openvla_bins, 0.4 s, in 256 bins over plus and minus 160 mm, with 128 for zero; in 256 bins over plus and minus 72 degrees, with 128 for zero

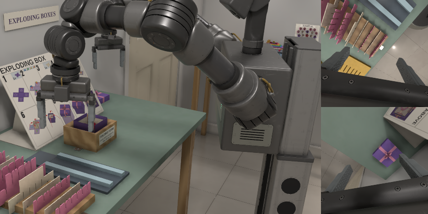R -225 -182 1771, -5 93 35, -89 12 -43, 110. L -234 44 1023, -6 93 36, 100 7 -2, 110. Base. Camera 653, 5 -93 -36

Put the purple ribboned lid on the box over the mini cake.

88 177 158 125 195 154 255 128 128 128 128 128 128 255 128 128 128
